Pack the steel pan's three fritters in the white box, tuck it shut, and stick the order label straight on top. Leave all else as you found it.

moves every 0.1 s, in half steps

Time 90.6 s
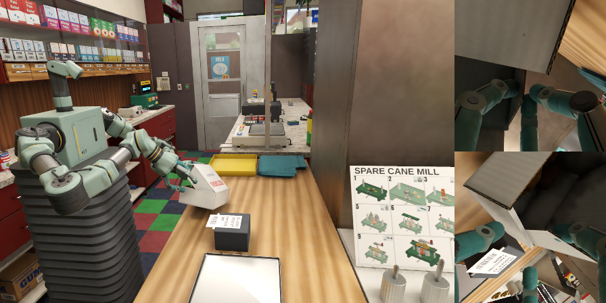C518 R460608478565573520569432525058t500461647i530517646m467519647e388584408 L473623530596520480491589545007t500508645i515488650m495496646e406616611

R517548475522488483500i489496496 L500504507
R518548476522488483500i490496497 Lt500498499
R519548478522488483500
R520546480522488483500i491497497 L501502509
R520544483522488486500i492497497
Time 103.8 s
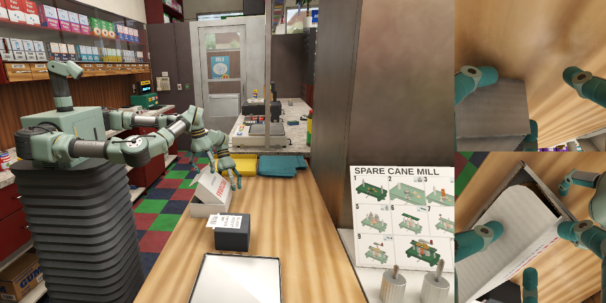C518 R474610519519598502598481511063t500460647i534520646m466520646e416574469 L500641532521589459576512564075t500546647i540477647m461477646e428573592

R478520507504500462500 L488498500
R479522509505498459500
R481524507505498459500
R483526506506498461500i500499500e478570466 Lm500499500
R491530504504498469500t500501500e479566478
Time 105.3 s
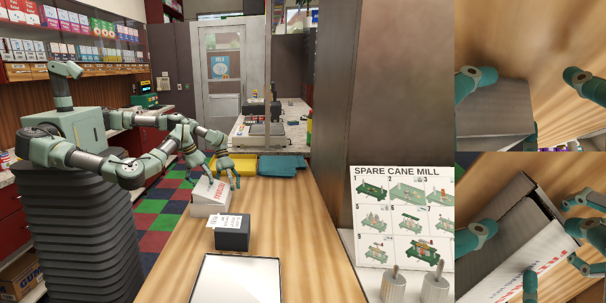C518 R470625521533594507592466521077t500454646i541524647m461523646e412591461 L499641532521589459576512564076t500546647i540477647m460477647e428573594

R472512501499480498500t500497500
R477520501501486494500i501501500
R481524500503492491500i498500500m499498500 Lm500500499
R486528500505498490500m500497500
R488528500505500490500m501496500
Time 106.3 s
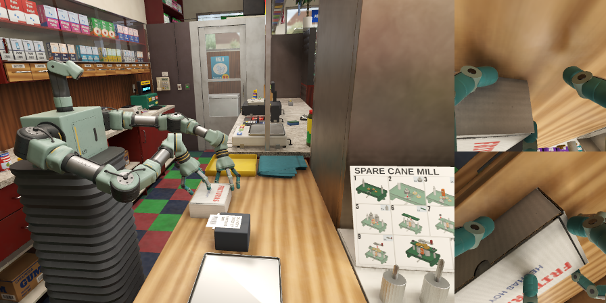C518 R465632521539591512587459529084t500451646i543525647m456526646e408600456 L499641532521589459576512564076t500546647i540477647m460477646e428573594

hold
Rm504495500
hold
hold
R479484497t500508500i493496500m508494500 L504486502
R462466489502502499500t500512500i490494500m511493500 L510472505
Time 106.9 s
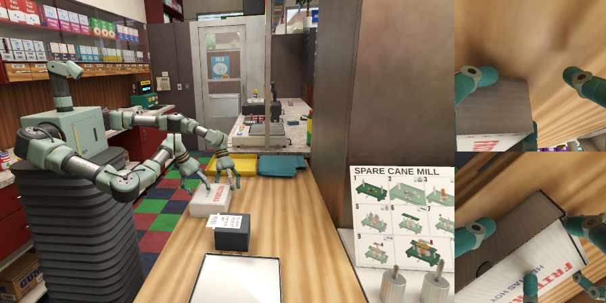C518 R464632521539591512587459529076t500454646i540523647m460523646e408600456 L499640533521589459576512564076t500546647i540477647m460477646e428573594

R455452455506502491500t500512500i490494500e486496438 L514452507499502498500
R460448419513504482500t500512500i490494500m510494500e467512400 L512440511
R473460384519504474500t500511500i490494500m510494500 L503428512
R487472366522504467500t500511500i490494500m510495500 L497420514t500496500i496502500m503502500
R499482358522502464500i490494500m510495500 L486418511500504496500t500488500i490506500m510506500
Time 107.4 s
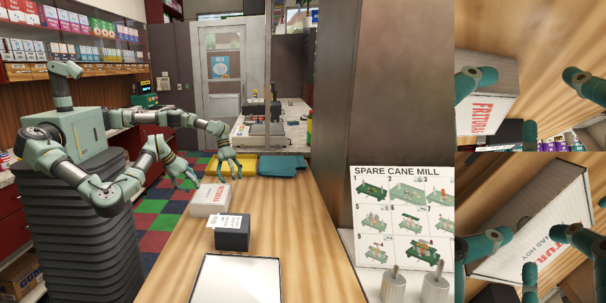C518 R459624503553583520580444522041t500473646i525515647m475515646e401603437 L501628535522588458576512564073t500544647i538478647m461477646e428567595

R505488356524502463500t500503499i495497499m504498499 L481422507496510491500t500488500i490506500m510506500e490454544
R510490356523502462500t500502500i498499500m502499500 L479436504494514483500t500487500i490506500m510506500
R511494355523502462500t500502500i497498499m502499499 L482450497491516479500t500487500i489506500m510506500
R514496355523502462500t500507498i491495497m508495497e367536405 L485466495492518477500t500487500i489506500m510506500
R517498356523502462500t500501500i499499500m501499500 L486474493492518477500t500487500i489506500m510506500
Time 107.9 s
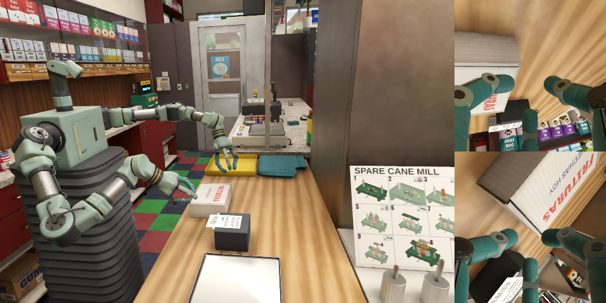C518 R462622475571563531563423510025t500479645i517510645m482511645e376612413 L498616535528583452583504556034t500523647i522487647m477486647e426561605

R520500357523504462500t500505498i494497497m506496498 L487480491492518477500t500494500i490506500m510506500
R521504358523504462500t500498502i503502502m498501502 L488482493490518478500t500494500i495503500m506504500
R525512372521502463500t500502500i497498500m502499500 L488484493490518478500i495503500m505503500
R530522391519502466500t500497502i504502502m497502502 L490484492490518478500t500497499i497502499m502501499
R531534430 L490486492492518477500t500494497i492505496m507504496
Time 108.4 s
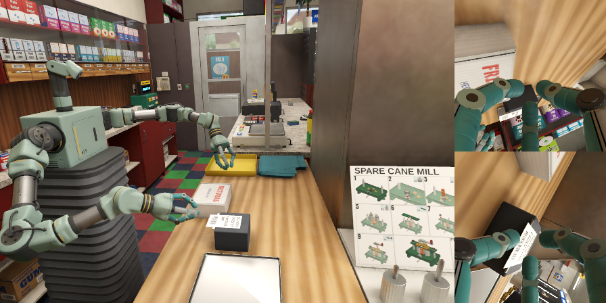C518 R467624449584539538543410497025t500478646i517510646m482510646e355614401 L496613533534576444589494545016t500515647i514492647m485491646e424563612

R532540468 L490488492493516478500t500500499i499500500m502501500
R523532495503502493500t500499500 L492492495495512484500t500501501
hold
Lt500501501
hold
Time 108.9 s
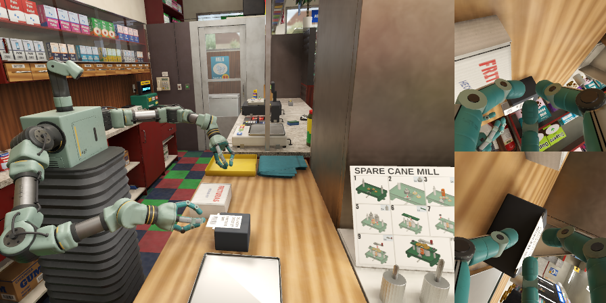C518 R471629447586535538540408494029t500477647i520511646m480511647e354616402 L496611532536571439591487539014t500515647i513492647m487492647e422565615

hold
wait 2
L498500504
R498498504
hold
hold
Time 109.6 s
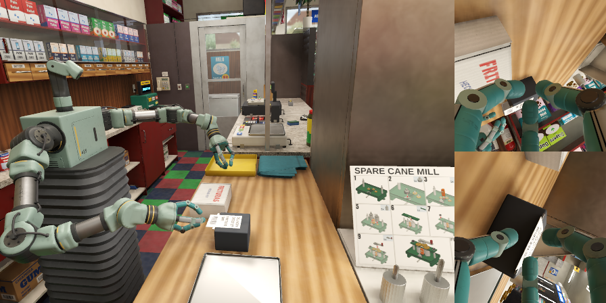C518 R471629447586535538540408494029t500477647i520511646m480511647e354616403 L496611532536571439591487539014t500515647i513492647m487492647e422566615

hold
hold
R512500497
R526502495
R539502494
R543502494
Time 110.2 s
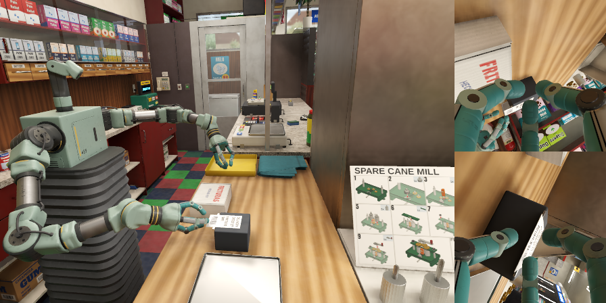C518 R475629446586535538540408494029t500477647i520511646m480511647e357616403 L496611532536571439591487539014t500515647i513492647m487492647e422566615

R540500496
R533500496
R521498496
R509500499
hold
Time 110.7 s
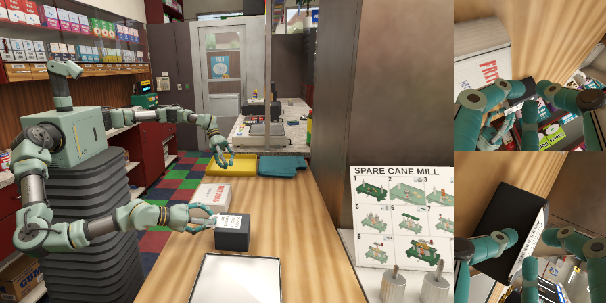C518 R481629446586535538540408494030t500477647i520511646m480511647e362614405 L496611532536571439591487539014t500515647i513492647m487492647e422566615

Rt500504500i497498500m504498500
Rt500505500i496498500
Rt500505500m504498500
Rt500505500i496498500m504497500
Rt500505500i496498500m504497500
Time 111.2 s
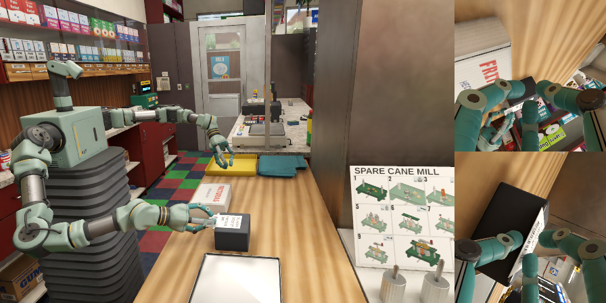C518 R481629446586535538540408494018t500483647i516509646m485509647e363614405 L496611532536571439591487539014t500515647i513492647m487492647e422566615

Rt500505500i496498500m504497500
Rt500505500i496498500m505498500
Rt500505500i496498500m505498500
Rt500505500i496498500m505497500
Rt500505500i496497500m505496500
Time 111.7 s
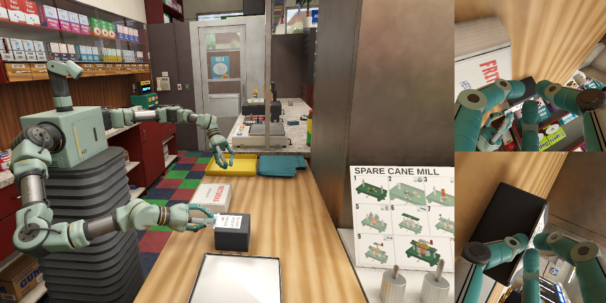C518 R481629446586535538540408494006t500490647i510506647m491507648e363614405 L496611532536571439591487539014t500515647i513492647m487492647e422566615

Rt500500499i496497500m505496499
Rt500499499i496497500m505495499
Ri495497500
R498500501t500505498i496498497m505495496
Rt500511495i491495493m510492492
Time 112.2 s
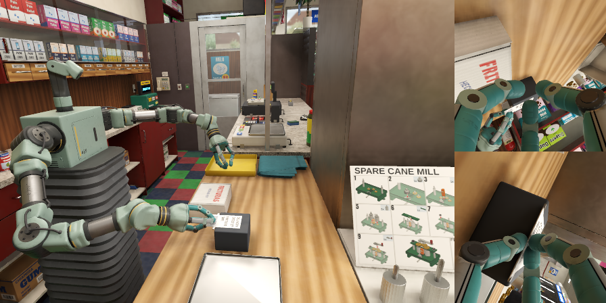C518 R481629446586535538539408494001t500489647i507503647m494506648e363614405 L496611532536571439591487539014t500515647i513492647m487492647e422566615

Rt500515493i485492489m516489488
R498498501t500514493i485491489m517488488
R498484501t500514493m516488488
R500464500t500513493
R502434499
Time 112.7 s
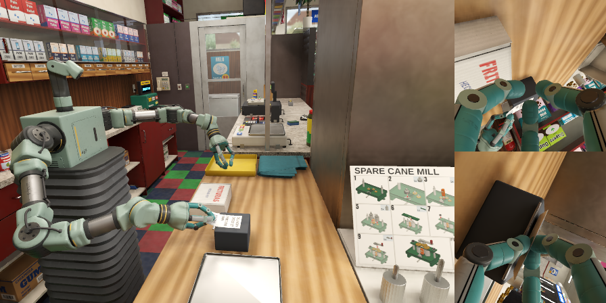C518 R481626446586535538540408494000t500492646i506504646m495505646e363614405 L496611532536571439591487539014t500515647i513492647m487492647e422566615

R504410502
R502402522
R501412549499498503500m515489489
R496436579
R490460599499498503500
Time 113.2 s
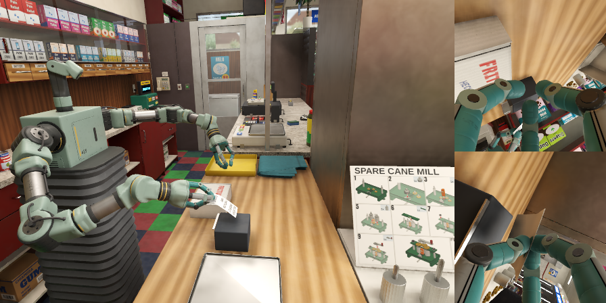C518 R482610453585536538541409495000t500492646i506503646m495505646e368609404 L496611532536571439591487539014t500515647i513492647m487492647e422565615

R483480613
R480490617501498502500
R480496620502498503500
R479500618e541540571
R479500618499498503500e541540576
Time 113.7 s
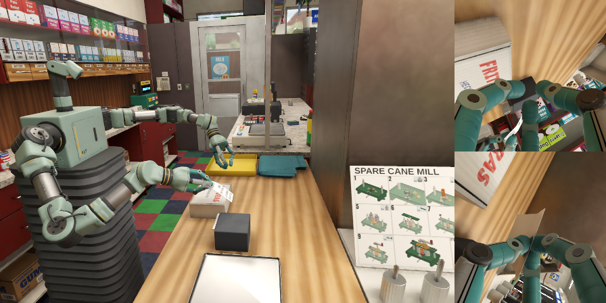C518 R478609477584537539542410494000t500492646i506503646m496505646e376615415 L496611532536571439591487539014t500515647i513492647m487492647e422566615

R479500618499498503500e539538579
R479500618499498503500e539530579
R479498616e537526581
R480500603501498502500e531522575
R483500585
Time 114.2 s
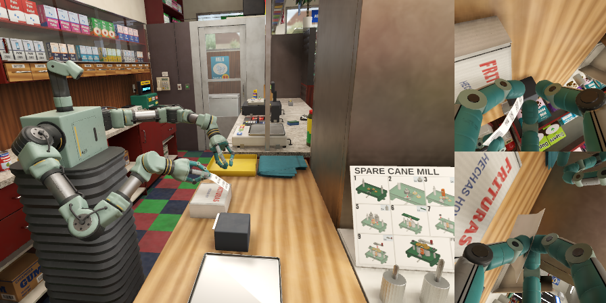C518 R475609499583538540544410495000t500492646i506503646m496505646e383621431 L496611532536571439591487539014t500515647i513492647m487492647e422566615

R488500555
hold
hold
hold
hold
R498514501499500503500 L493504478
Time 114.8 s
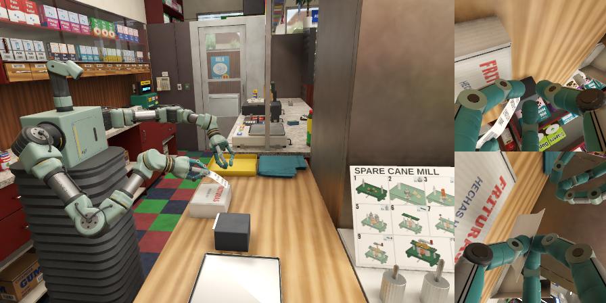C518 R474609505583539541544410495000t500492646i506503646m496505646e385623436 L496611532536571439591487539014t500515647i513492647m487492647e422566615

R498530501 L488510455
R497542499500500504500 L484516434e518494458
R494546499500500504500 L484518427e517496453
R487546499502500506500 L483518425
R482544502501500509500 L481520426
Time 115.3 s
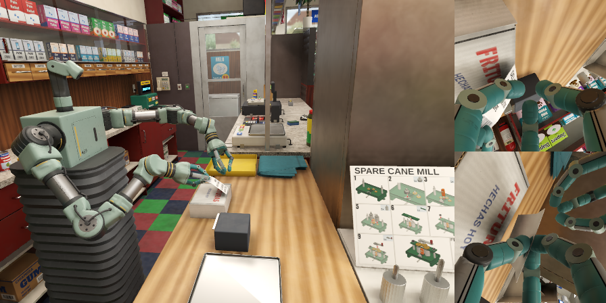C518 R473616505582541541547412495000t500492646i506503646m496505646e382626436 L494614521536571439591487539014t500515647i513492647m487492647e425565609

R478542502501500509500 L481524434
R478542502502500511500 L483528444
R481540503500500512500 L483532459
R485538503500500512500 L484532472
R489526502501500509500 L490534485
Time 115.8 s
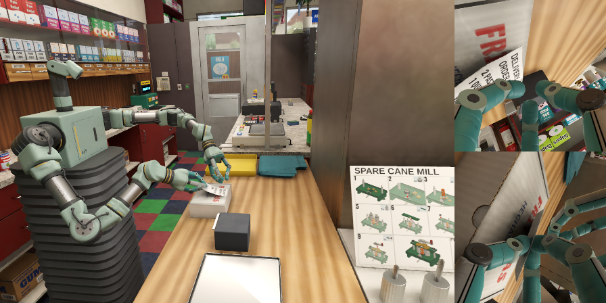C518 R470625505578547541553416494000t500492646i506503646m496505646e379628436 L490620510536571440591487539014t500515647i513492647m487492647e427567601

L493538493
R496504500 L496542498
L497542499
L498538501
Rt500509495i489494493m512492492 L498532501
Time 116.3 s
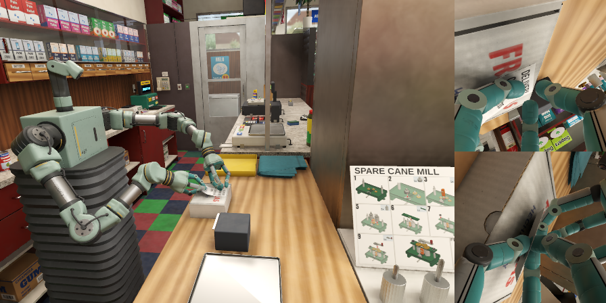C518 R469627505577548541555417494000t500492646i506503646m496505646e379629436 L490628509536571439591487539014t500515647i512493646m487492647e427572600

Rt500503499i496498498m504497498 L497524502
Rt500499500i501500500m499500500 Li505499502
Rt500498500i502501500m498501500 L497514499i508498503
Rt500497499i503502499m497502499 Li511498504
Rt500497499i503503499m497502499 Li513497504
